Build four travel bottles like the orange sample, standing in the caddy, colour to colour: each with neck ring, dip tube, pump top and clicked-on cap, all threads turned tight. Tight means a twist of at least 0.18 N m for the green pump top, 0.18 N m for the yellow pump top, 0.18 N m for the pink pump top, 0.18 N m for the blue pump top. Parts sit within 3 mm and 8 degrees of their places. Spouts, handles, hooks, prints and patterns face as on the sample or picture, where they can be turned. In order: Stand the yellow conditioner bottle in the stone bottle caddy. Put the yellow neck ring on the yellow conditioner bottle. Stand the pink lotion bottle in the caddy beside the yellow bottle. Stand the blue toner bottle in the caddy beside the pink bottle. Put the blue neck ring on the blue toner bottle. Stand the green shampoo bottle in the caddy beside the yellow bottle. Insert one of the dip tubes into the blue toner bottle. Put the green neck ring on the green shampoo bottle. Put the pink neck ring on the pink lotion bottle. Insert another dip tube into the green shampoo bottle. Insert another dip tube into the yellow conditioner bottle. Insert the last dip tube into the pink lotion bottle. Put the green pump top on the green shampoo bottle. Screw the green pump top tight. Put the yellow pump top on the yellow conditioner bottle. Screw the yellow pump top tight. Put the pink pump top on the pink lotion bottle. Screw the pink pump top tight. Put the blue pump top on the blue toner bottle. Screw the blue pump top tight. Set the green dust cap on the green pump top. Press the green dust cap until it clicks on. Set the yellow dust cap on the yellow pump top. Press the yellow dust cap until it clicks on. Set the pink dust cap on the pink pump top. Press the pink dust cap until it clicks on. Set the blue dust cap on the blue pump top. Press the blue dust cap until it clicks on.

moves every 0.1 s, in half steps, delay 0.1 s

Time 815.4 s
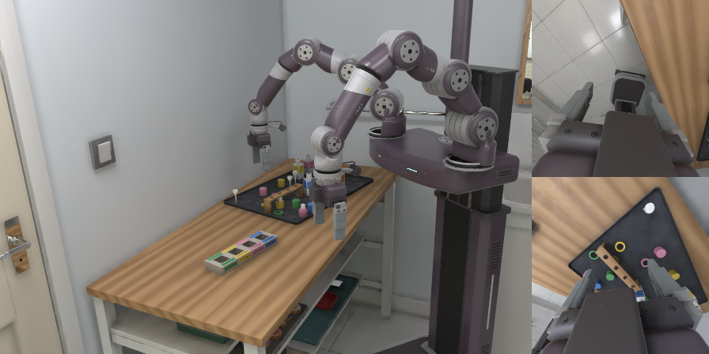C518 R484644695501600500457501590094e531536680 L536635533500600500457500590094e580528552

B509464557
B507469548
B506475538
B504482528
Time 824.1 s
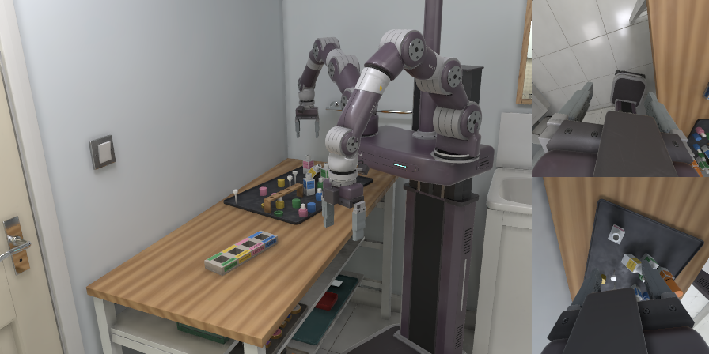C518 R541640784500600499597500475054e557540731 L542635531500600500442500581094e583528557

R506516479500564500500
R506518479501576502500
R505520477501580502500
R505522475500582500500
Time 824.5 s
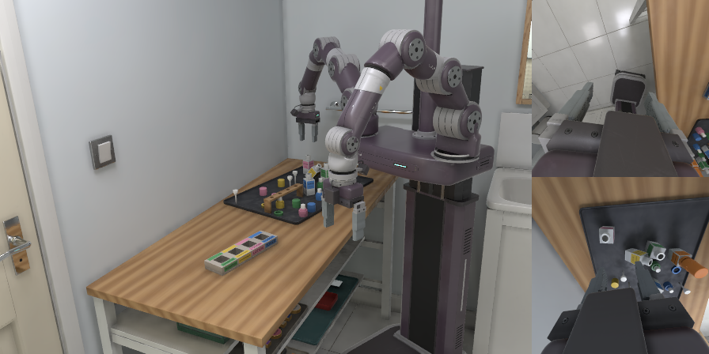C518 R542644781500600500579500438052e558540731 L542635531500600500442500581094e583528557

R505522475500582500500
R507522477500582500500
R505522477501582502500
R505522475501582502500
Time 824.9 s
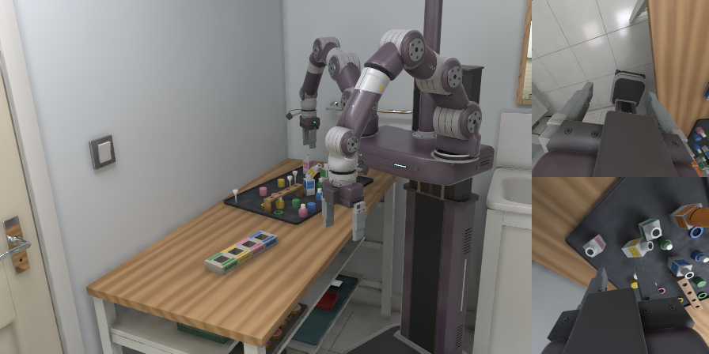C518 R543649776500600500529500404052e557540730 L542635531500600500442500581094e583528557

R505522477500582500500
R507524477498582501500
R506524479498574501500
R505522482500564500500
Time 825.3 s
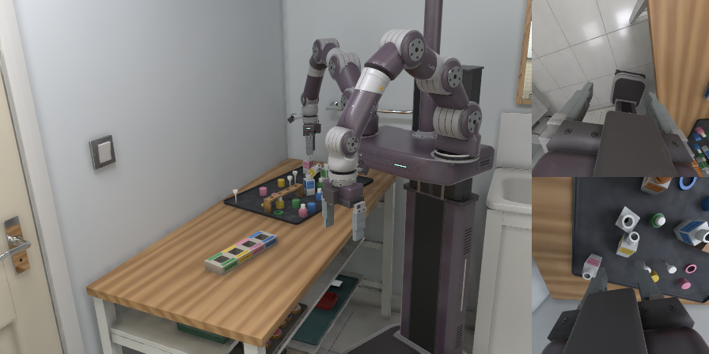C518 R544655771500600500462499407052e557542731 L542635531500600500442500581094e583528557

R503518484500552500500
R504514488500540500500
R503512491500526500500
R503510495500516500500
